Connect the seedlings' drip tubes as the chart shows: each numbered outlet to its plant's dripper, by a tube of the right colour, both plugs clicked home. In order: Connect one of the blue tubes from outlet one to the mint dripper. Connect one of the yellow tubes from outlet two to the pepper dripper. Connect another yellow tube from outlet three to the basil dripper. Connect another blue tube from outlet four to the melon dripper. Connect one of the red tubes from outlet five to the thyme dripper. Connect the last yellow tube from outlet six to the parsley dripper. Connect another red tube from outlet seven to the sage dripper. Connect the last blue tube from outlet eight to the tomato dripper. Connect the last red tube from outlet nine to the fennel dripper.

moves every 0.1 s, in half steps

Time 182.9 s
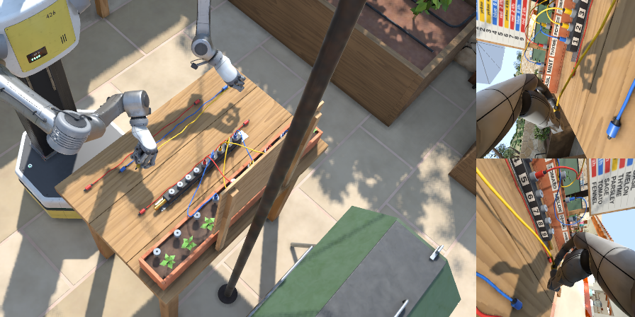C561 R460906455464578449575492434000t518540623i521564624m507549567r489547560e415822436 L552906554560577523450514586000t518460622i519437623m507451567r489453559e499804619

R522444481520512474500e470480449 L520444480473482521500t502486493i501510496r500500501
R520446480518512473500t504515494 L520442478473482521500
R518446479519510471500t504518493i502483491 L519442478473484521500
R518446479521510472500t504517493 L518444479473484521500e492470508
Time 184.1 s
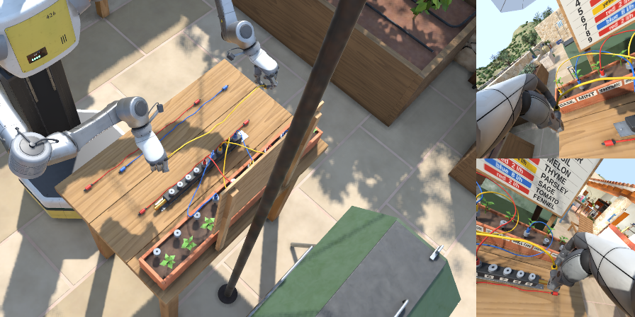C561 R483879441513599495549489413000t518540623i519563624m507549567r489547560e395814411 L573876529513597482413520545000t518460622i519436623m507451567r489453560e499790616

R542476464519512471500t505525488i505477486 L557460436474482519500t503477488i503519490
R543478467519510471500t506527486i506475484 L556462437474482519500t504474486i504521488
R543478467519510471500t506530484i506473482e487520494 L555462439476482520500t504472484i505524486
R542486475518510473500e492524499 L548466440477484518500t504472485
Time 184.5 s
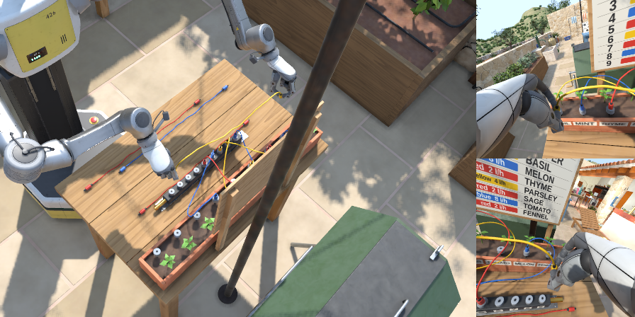C561 R494874434533594507539494408000t518541623i519563624m507549567r489547560e390818409 L586868515501593463405512530000t518460622i519437623m507451567r489453560e505788602

R540496485518510475500t506529484e497528503 L536472439477484516500t505472485
R538520513514508478500t506529484 L508486442481486513500t505472484
R534542541511506481500 L482496442484488511500t504472484
R532562562509506484500 L461510445490490509500t504472484
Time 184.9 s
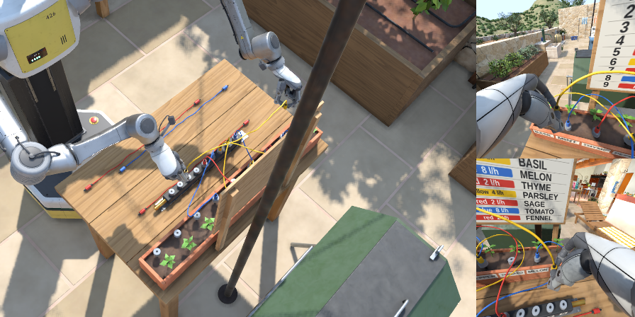C561 R503880438547587515533498406000t518541623i519563624m507549567r489547560e392826412 L586866501495587451402505519000t518460622i519437623m507451567r489453560e507789592

R531572573507504488500e537568554 L449514447490492507500t505472484i505523487
R530576575507504490500e537564560 L447514448490494507500t505472484
R527576573507504490500e533564563 L448514449490494507500t505472484
R520572559504502491500e525558557 L456512456491496505500t505472484
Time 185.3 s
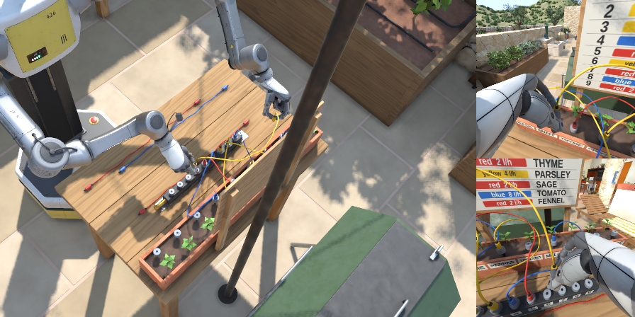C561 R510896454553583518531501405000t518541623i519563624m507549567r489547560e399840423 L576869489494583445401502514000t518460622i519437623m507451567r489453560e509796592

R514564543503502493500e516550549 L467510470494498504500t505472484
R505556524e508538536 L482502486t504474485i504521488
R500548511e503526523 L491498496499500502500t503479489i503516492m500500499r500500499
R497532503 L494498499t503484493i502511496r500499498
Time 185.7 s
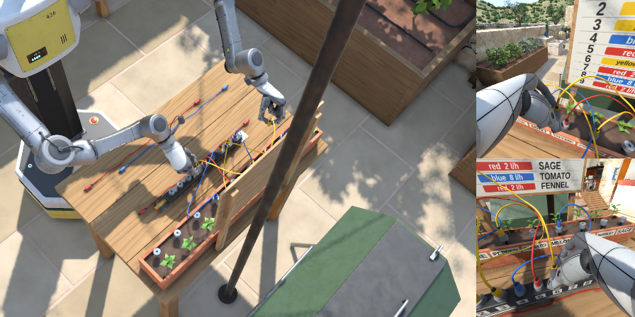C561 R512908458555581518530501405000t518541623i519563624m507549567r489547560e401848431 L573870486493582443401500513000t518460622i519437623m507451567r489453560e509798591

R497520503t505525488i505477486 Lt503486494i501509497r500500499
Rt505519491i504482490m500500499r500501499 Lt503486493
R496502500t504515494i503486493 Lm500500501
Rt504515494
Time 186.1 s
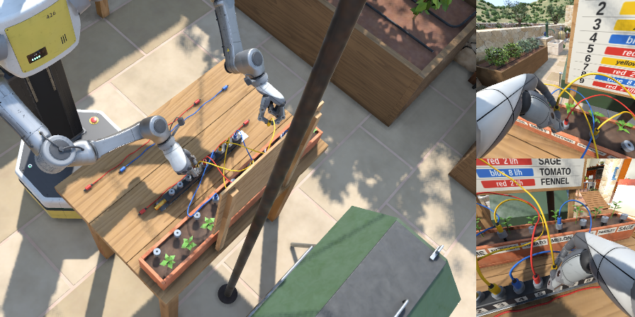C561 R512910458555581518530501405000t518540623i519563624m507549567r489548559e401850432 L573870486492582443401500513000t518460622i519436624m507451567r489453559e509798591

Rt504515494r500499500
hold
hold
R498496499
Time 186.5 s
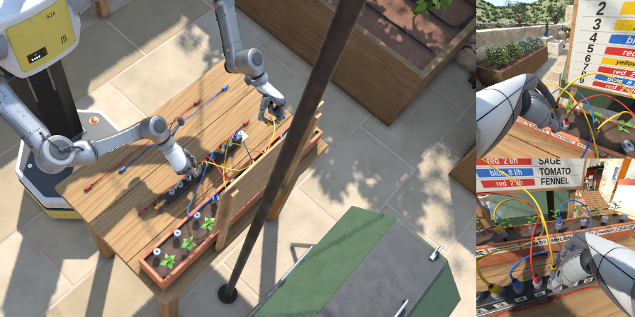C561 R512910458555581518530501405000t518540623i520563624m507549567r489547559e400850432 L573870486492582443401500513000t518460622i519436624m507451567r489453559e509798591

Rt504515494m500500501r500500501
Rt504515494
Rt504515494
Rt505515494
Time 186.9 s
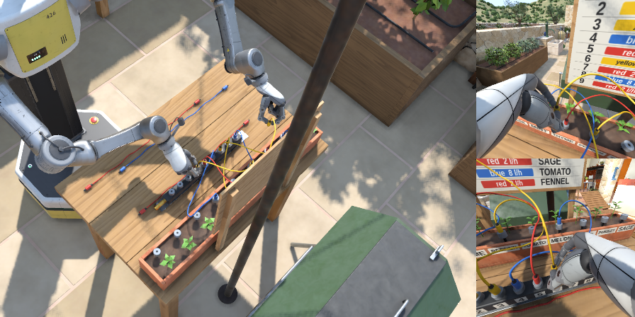C561 R512910458555581518530501405000t518540623i520563624m507549567r489547560e401850432 L573870486492582443401500513000t518460622i519436624m507451567r489453559e509798591

Rt505515494
R497496501t505515494
R495496502503500499500t505515494
Rt505515494
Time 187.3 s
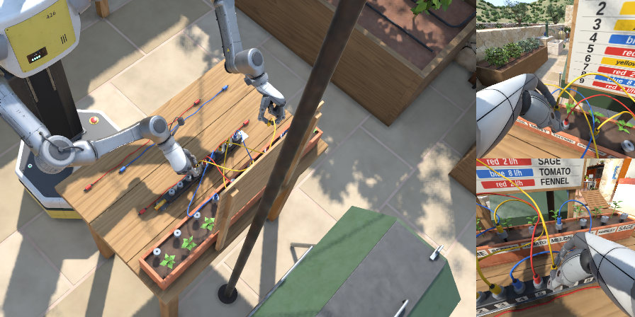C561 R512909458555581519530502405000t518540623i520563624m507549567r489547560e400850432 L573870486492582443401500513000t518460622i519436624m507451567r489453559e509798591

R493496501502500501500t505515494
R493496501502500501500t505515494
Rt505515494
Rt505515494
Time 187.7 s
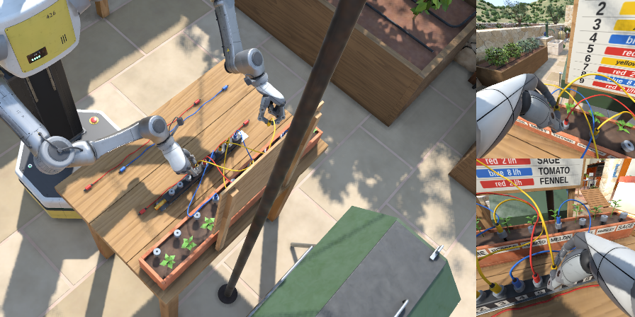C561 R511909458555581520530503405000t518540623i520563624m507549567r489547560e400850431 L573870486492582443401500513000t518460622i519436624m507451567r489453559e509798591

Rt505515494
Rt505515494
R498500499t505515494
R498504499499500502500t505515494
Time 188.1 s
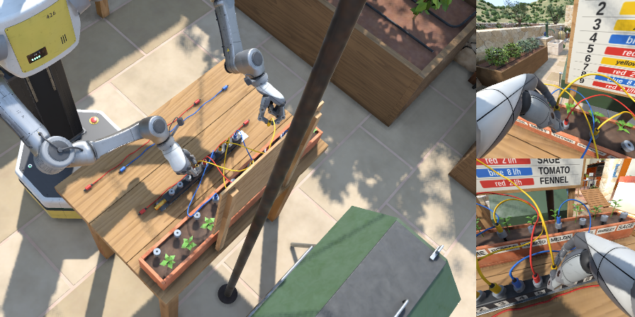C561 R512910458555581520530503405000t518540623i520563624m507549567r489547560e400850431 L573870486492582443401500513000t518459622i518436624m507451567r489453559e509798591

R497506501498500504500t505515494
R497506501t506515494 Lt502487494i502511495r500500501
R497506501t506515494
R496506500t506515494
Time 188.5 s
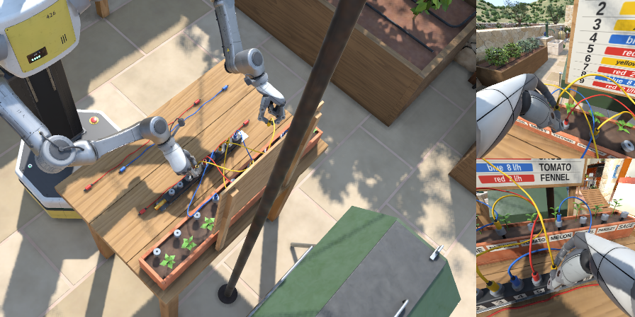C561 R512911458553582519530503405000t518541623i520564624m507549567r489547560e400851432 L573870486492582443401500513000t518459622i518436624m507451567r489453560e509798591

R496506498t506515494
Rt506518492i502483491
Rt507521490i503480489
Rt507523488i503478487
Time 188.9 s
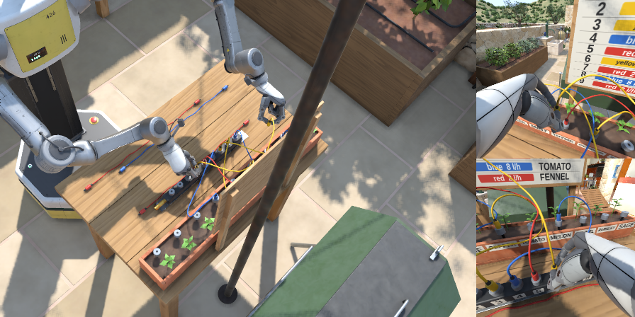C561 R511912458554582519530503405000t518541623i519563624m507549567r489547560e400851432 L573870487492582443401500513000t518459622i518436624m507451567r489453560e509798591

Rt507526487i505476486
R497502501t508528485i506474484
Rt507530484i506473483
Rt507530484
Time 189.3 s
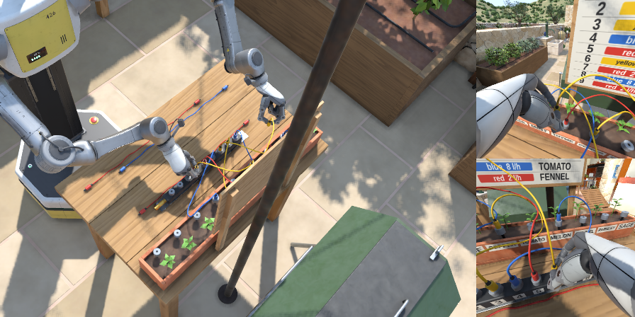C561 R511912458554582519530503405000t518541623i519563624m507549567r489547560e400851432 L573870486492582443401500513000t518459622i518436624m507451567r489453560e509798591

R499504502t507530484
R499508502497500501500
R499510502
R499512502
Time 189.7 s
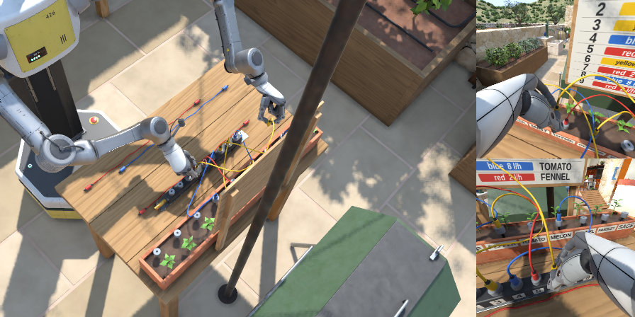C561 R512912458553583518530502405000t518541623i519563624m507549567r489547560e401851433 L573870487492582443401500513000t518459622i518436624m507451567r489453560e509798591

R499516502
R500518500
R500518500t507529485
R500514500t507530485
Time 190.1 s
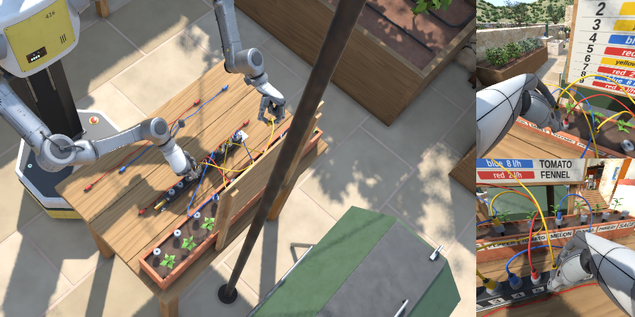C561 R512914458553583518530502405000t518540622i519563623m507549567r489547560e401852434 L573870487492582443401500513000t518459622i518436624m507451567r489453560e509798591

Rt504530485i506473483
Rt504530485
Rt504530485
Rt504530485
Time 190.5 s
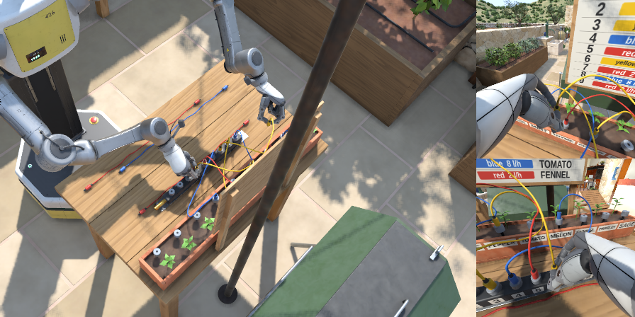C561 R512914458553583518530502405000t518540622i519563623m507549567r489547560e401852434 L573870487492582443401500513000t518459622i518436624m507451567r489453560e509798591

Rt504530485
Rt504530485
R499512502t504530485
R497506501t504530485
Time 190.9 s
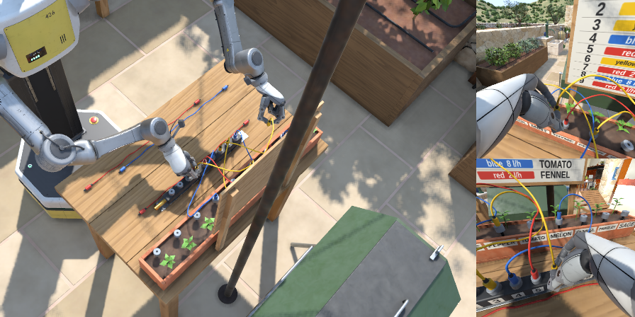C561 R512914458553583518530502405000t518540622i519563623m507549567r489547560e401852434 L573870487492582443401500513000t518459622i518436624m507451567r489453560e509798591

R497498501t504530485e506492501
R497492501t504530485
R497490501t504530484
R497496501t504530484
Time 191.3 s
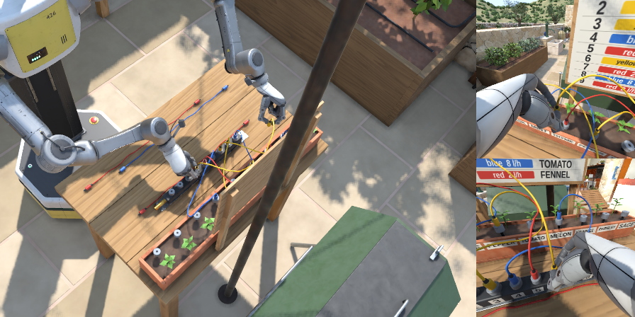C561 R512913458553583518530502405000t518540623i519563624m507549567r489547560e401851433 L573870486492582443401500513000t518459622i518436624m507451567r489453560e509798591

R497504501t504530483i506473482
R497506501t504530483
Rt504530484
Rt504530484
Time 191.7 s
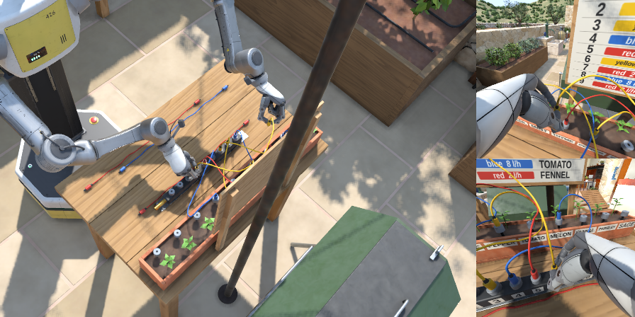C561 R512913458553583518530502405000t518540623i519563624m507549567r489547560e401852433 L573870487492582443401500513000t518459622i518436624m507451567r489453560e509798591

Rt504530484
Rt504530484
Rt503524488i505477487
Rt501510496i502491496
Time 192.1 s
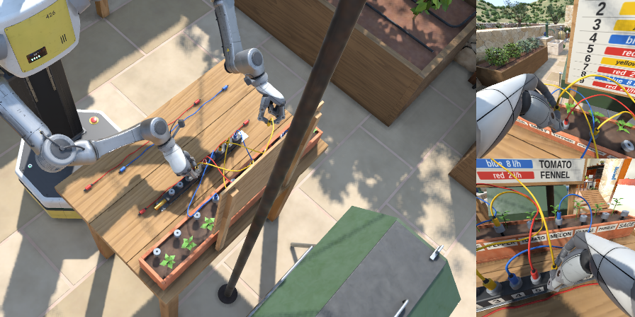C561 R512913458553583518530502405000t518540623i519563624m507549567r489547560e401852433 L573870487492582443401500513000t518459622i518436624m507451567r489453560e509798591

Rt500499500i501500500
Ri500501500
Rt500499500
Ri499501500
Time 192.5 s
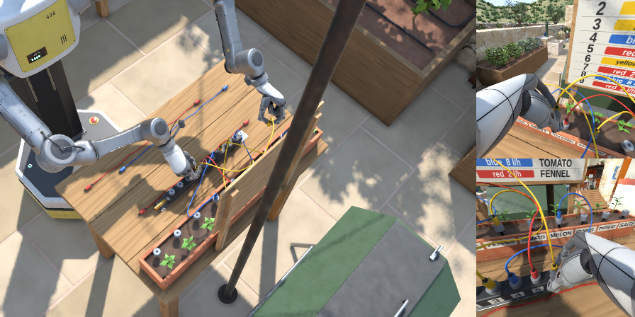C561 R512914458553583518530502405002t518538623i519565624m507549567r489547560e401852434 L573870486492582443401500513000t518459622i518436624m507451567r489453560e509798591

Rt500498500i500502500
R497498501t499493500i499506500m500499503r500499503
Rt499490499i499509499m500499506r500498506
Rt499493500i499506500m500499506r501497507
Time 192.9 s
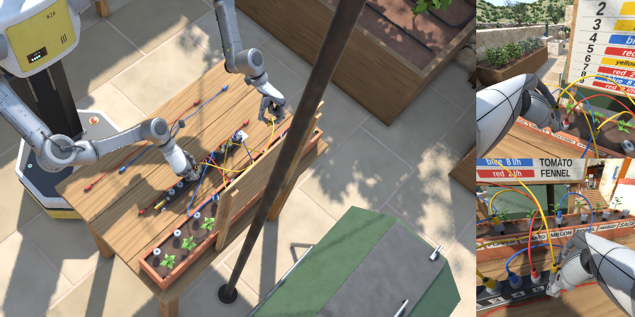C561 R512914459553583518530502405013t516531622i518573623m507548572r489545565e401852434 L573870486492582443401500513000t518459622i518436624m507451567r489453560e509798591

Ri500501500m499500507r501498507
Rm499500506
Rm500499505r500500503
Rm500500502
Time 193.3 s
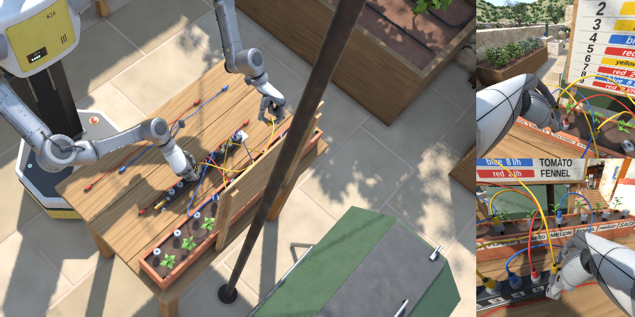C561 R512914458553583518530502405014t516529623i518572624m507547579r489543571e401852434 L573870486492582443401500513000t518459622i518436624m507451567r489453560e509798591

Rm500500502
Rm500500501
hold
hold
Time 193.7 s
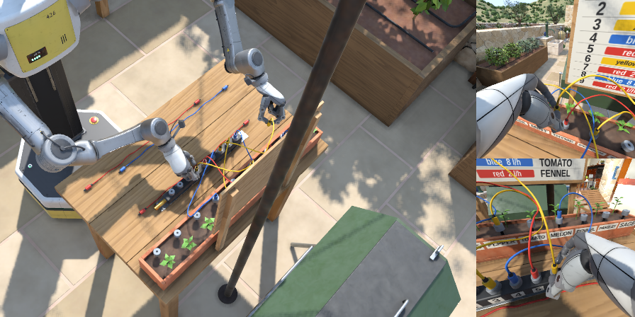C561 R512914458553583518530502405014t516529623i518572624m507547580r489543571e401852434 L573870486492582443401500513000t518459622i518436624m507451567r489453560e509798591

R497496501 Lt501488495i502512495
hold
R496496498
R496496498 Lt501487494
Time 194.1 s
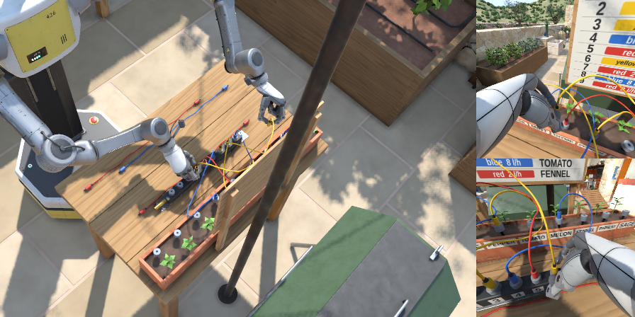C561 R512914458553583518530502405014t516529623i518572624m507547580r489543571e401852433 L573870486492582443401500513000t518459622i518436624m507451567r489453560e509798591

hold
R496496500
R494492499
R488482497
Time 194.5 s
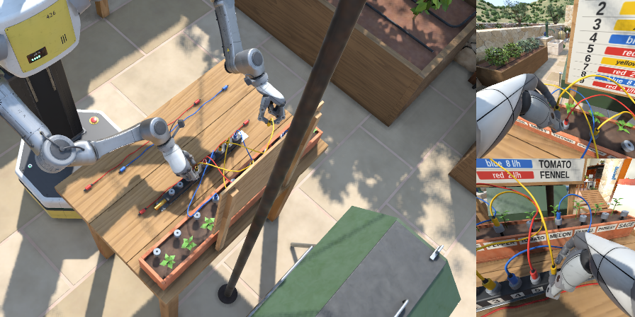C561 R511913458553583518530502405014t516529623i518572624m507547580r489543571e400852433 L573870486492582443401500513000t518459622i518436624m507451567r489453560e509798591

R480470496
R467450490e487476466
R456432485e480464452
R446422483499500502500e473458447
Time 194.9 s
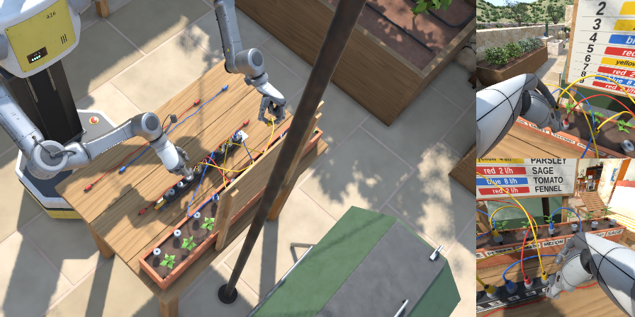C561 R504901456553583518530502404014t516529623i518572624m507547580r489543571e396847425 L573870486492582443401500513000t518459622i518436624m507451567r489453560e509798591

R442416483e469458447 L493496497
R444422484498498504500e470460454 L481494483500498500500
R445438486494496508500e474458460 L467494466
R448456488491494511500e484460471 L449492447501496498500
